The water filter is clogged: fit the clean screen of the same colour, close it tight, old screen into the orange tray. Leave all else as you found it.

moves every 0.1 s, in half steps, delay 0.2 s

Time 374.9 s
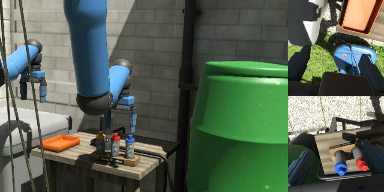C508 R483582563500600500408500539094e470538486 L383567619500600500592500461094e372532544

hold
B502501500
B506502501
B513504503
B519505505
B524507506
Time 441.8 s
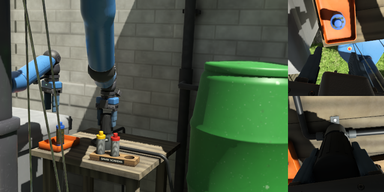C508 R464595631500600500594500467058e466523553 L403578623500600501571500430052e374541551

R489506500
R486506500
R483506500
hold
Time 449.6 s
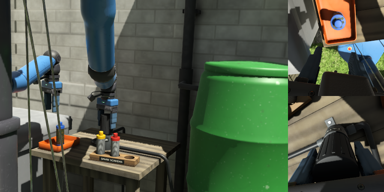C508 R464596631500600500423500564067e466523553 L403578623500600501571500430052e374541551

R501500499500394500500
R500498500500394500500
R500498500500394500500
R500500500500394500500
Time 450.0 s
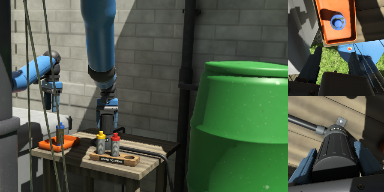C508 R464596631500600500403500477067e466523553 L403578623500600501571500430052e374541551

R500500500500394500500
R500498500500394500500
R499498499500394500500
R499500499500394500500
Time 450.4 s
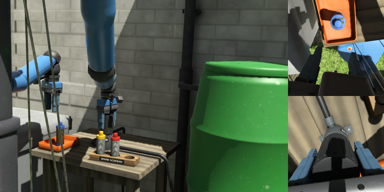C508 R464596631500600499450500414067e466523553 L403578623500600501571500430052e374541551

R500500500500396500500
R500500500500394503500
R501500499500394503500
R501500499500394500500
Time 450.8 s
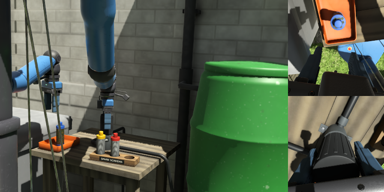C508 R464596631500600500528499404067e466523553 L403578623500600501571500430052e374541551

R500498500500394500500
R500498500500402500500
R500500500500440500500
hold
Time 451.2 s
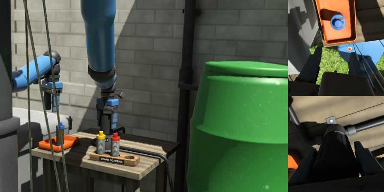C508 R464596631500600499589500455067e466523553 L403578623500600501571500430052e374541551

R500498500501496501500
R500498500
hold
R499500499500502500460
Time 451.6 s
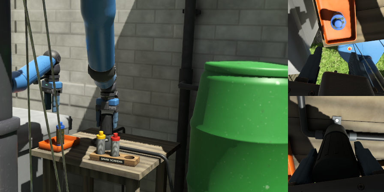C508 R464596631500600499598500481067e466523553 L403578623500600501571500430052e374541551

R500500500500502500460
R500500500500502500460
hold
R500500500500506500460
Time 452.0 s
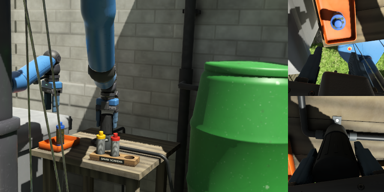C508 R464596631500600500598500480067e466523553 L403578623500600501571500430052e374541551

R500500500499544499490
R500500500499588499490
R501500499499606499490
R501500499499608499500
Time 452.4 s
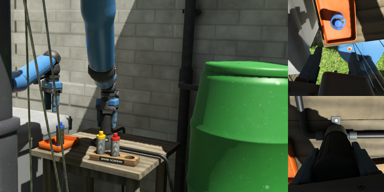C508 R464596631500600500596500473059e466523553 L403578623500600501571500430052e374541551

R501500499499608499500
R501500499499608499500
R500500497499610499500
R500500497499610499500
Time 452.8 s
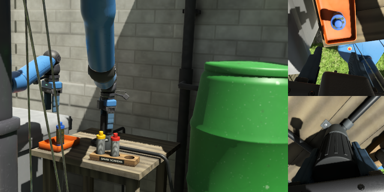C508 R464596631499600500539500408059e466523553 L403578623500600501571500430052e374541551

R499500499499608499500
R500500497497608500500
R500500497497608500500
R500500497497610500500
